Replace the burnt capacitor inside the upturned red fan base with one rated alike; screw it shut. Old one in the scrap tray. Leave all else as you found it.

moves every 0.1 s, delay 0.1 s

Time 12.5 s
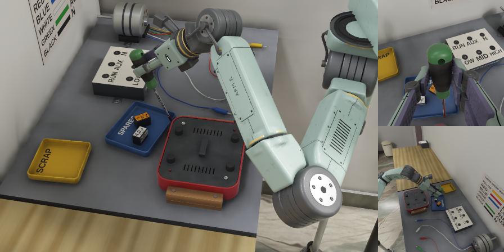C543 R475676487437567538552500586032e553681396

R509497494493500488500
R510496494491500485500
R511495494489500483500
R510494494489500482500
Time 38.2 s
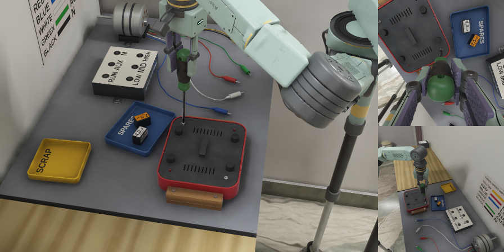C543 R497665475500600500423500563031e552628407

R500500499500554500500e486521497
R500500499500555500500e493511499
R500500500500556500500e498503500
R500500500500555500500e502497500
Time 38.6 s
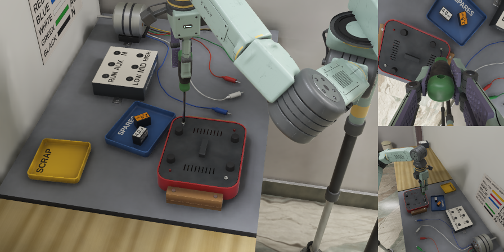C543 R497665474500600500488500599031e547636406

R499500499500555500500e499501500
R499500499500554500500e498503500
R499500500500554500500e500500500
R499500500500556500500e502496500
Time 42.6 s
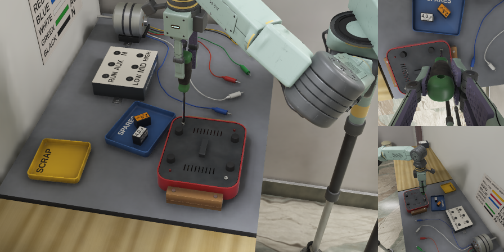C543 R497666474500600500524500597031e553628407

R501502501500442499500e499501500
R500502501500443499500e497502500
R500502501500442499500e499500501
R500502501500447499500e500500500
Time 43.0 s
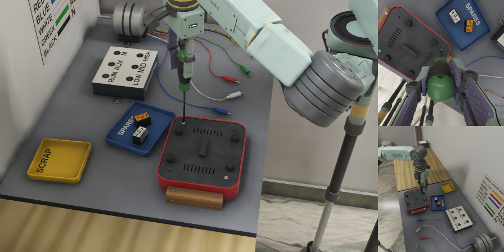C543 R497665474500600500446500584031e553628407

R500502501500465500500
Re499501500
hold
hold
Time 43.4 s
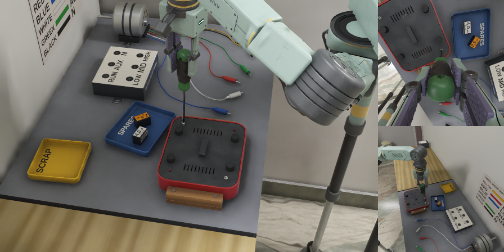C543 R497665475500600500417500556031e553627407

R500500500500502499500
R500498500500508500500
R500498500500526500500
R500499499500544500500
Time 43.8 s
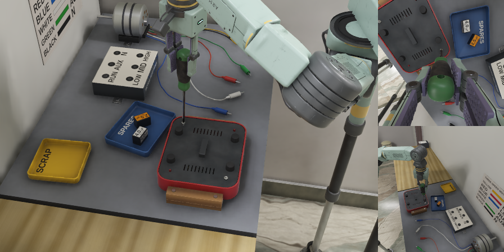C543 R497665475500600500423500564031e552628407

R500500499500553500500e486520497
R500500499500556500500e493511498
R500500500500556500500e497503500
R500500500500554500500e499501500
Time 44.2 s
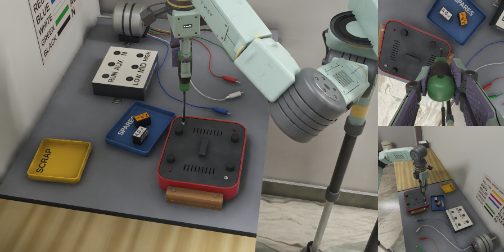C543 R497665474500600500489500599031e547635406

R499500499500554500500e499502500
R499500499500556500500e499501500
R499500500500556500500e501498500
R499500500500556500500e503496500
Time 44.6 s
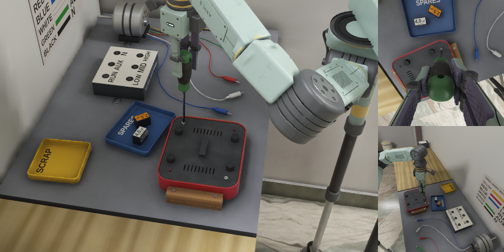C543 R496665474500600500563500578031e547636406

R500500500500556500500e499502500
R499500500500556500500e498502500
R499500500500555500500e500499500
R499499500500555500500e501498500
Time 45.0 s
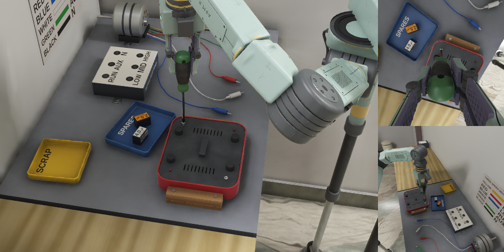C543 R496665474500600500600500508031e546636406

R500500500500556500500e500500500
R500500501500556500500e499501500
R500500501500554500500e499501500
R500500501500554500500e499500501
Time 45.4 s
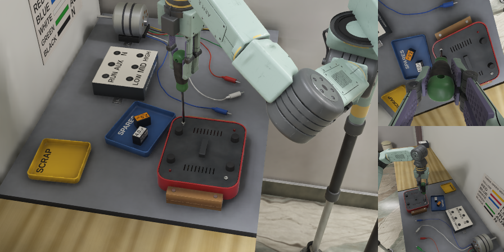C543 R496665474500600500575500434031e546636406

R500500501500556500500e501497501
R500500501500555500500e498501500
R500500501500556500500e498503499
R500500501500554500500e499503499
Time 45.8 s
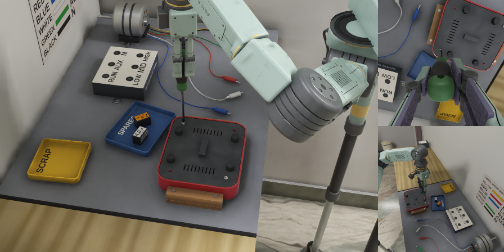C543 R496665475500600500504500400031e546636407

R501500501500555500500e497506499
R501500500500551500500
R500502500500534500500
R499503500500509500500e498505499
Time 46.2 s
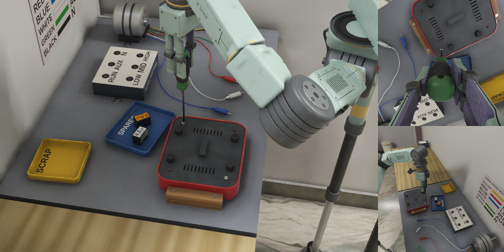C543 R496665475500600500434500425031e543639407

R500503500500479500500
R500502500500456500500e517478499
R499502500500446500500
R499502499500443500500e517478502
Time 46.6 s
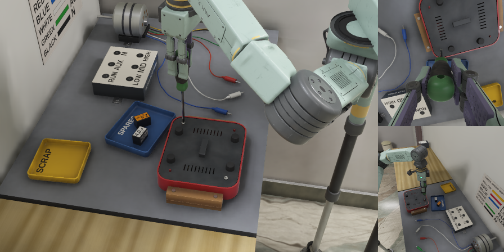C543 R496665475500600500456500410031e545637406

R499502499500444500500
R499502499500443500500e510487502
R500502499499443500500e507491501
R500502499500443500500e504495501
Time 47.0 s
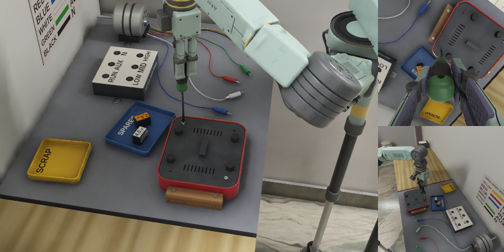C543 R496665475500600500544500410031e552628407

R500502499500443500500e503499499
R500502499500443500500e499502499
R500502499500443499500e500500500
R500502499500442499500e501499500
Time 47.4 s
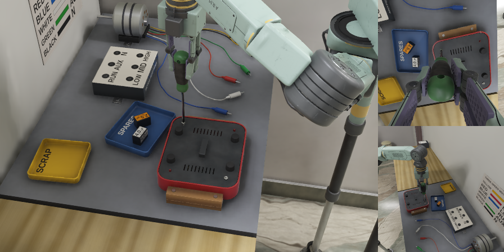C543 R496665474500600501596500470031e553628407

R501502500499443500500e500501500
R501502500499443500500e499503499
R501502500500443499500e501500500
R501502500500443499500e502499499
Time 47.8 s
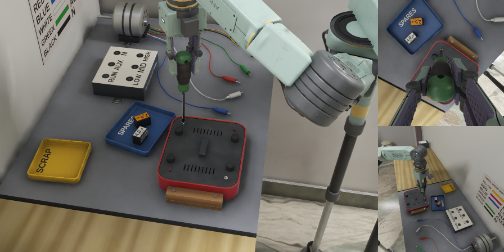C543 R496665474500600500587500549031e553628407

R501502500500442499500e500501499
R501502500500443499500e498503499
R501502501500443499500e500500500
R501502501500443499500e500499501
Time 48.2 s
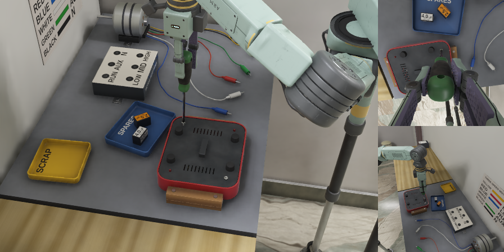C543 R497665474500600501523500597031e553628407

R500502501500444499500e499501500
R500502501500443499500e498502500
R500502501500443499500e499499501
R500502501500447500500e500499500
